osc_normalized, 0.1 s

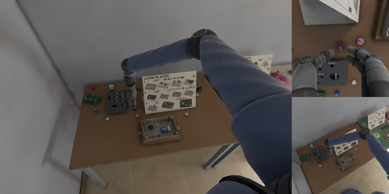R 845 -81 72, 0 0 -100, -99 16 0, 36, tips 0 -30 176, 15 28 178, -15 28 178. Base. Camera 137 -22 924, 66 -15 -74, -23 -97 0

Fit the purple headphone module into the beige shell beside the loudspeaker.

[0.002, 0.001, -0.042, 0.000, 0.000, 0.000, 0.53, 0.000, 0.000, 0.000, 0.000, 0.000, 0.000, 0.000, 0.000, 0.000, 0.000, 0.000, 0.000]
